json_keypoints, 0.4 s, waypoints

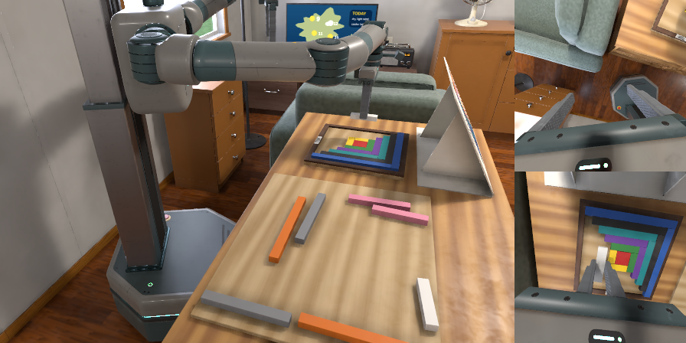R 707 -44 107, 0 0 -100, -44 -90 0, 21. L 433 361 293, 0 0 -100, 0 -100 0, 128. Base. Camera 275 -1203 595, 5 86 -51, 100 -7 -3
{"right": {"points": [706.3, -43.8, 227.2, 715.8, -25.4, 107.2, 697.8, -62.3, 107.1]}, "left": {"points": [433.2, 360.7, 412.9, 433.0, 286.7, 292.9, 432.9, 434.7, 292.9]}, "base": [0.0, 0.0, 0.000]}

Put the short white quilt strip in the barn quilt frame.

{"right": {"points": [706.8, -43.4, 202.2, 715.0, -26.6, 82.1, 698.6, -61.1, 82.2]}, "left": {"points": [433.3, 360.0, 413.1, 433.3, 286.1, 293.1, 433.1, 434.1, 293.2]}, "base": [0.6, 0.4, 0.000]}
